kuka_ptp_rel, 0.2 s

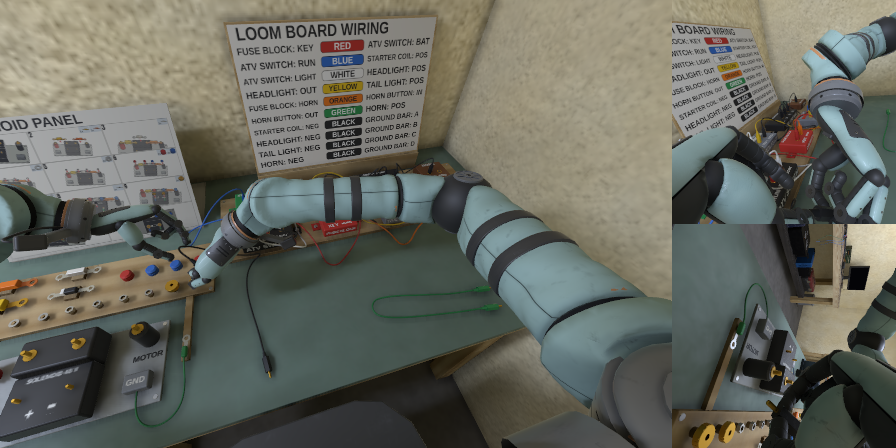R joints 76 30 -72 92 114 -43 -80, 442 131 115, 45 52 -72, -75 66 1, 0, tips 14 30 90, 16 47 91, 6 38 52. L joints 42 56 -26 99 134 -78 14, 459 155 170, -37 -50 -78, -65 74 -17, 12, tips 13 -22 105, 13 -56 105, 5 -37 62. Torso joints 278. Base. Head -16 43. Camera 120 -21 545, 64 -20 -74, -27 -96 3

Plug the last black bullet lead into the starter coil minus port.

R: PTP_REL {A1 -0.03, A2 -0.09, A3 0.18, A4 -0.08, A5 -0.10, A6 -0.23, A7 -0.87}
L: PTP_REL {A1 -0.03, A2 -0.15, A3 -0.13, A4 -0.10, A5 0.38, A6 -0.24, A7 -0.16}
L: GRIP(12.1)
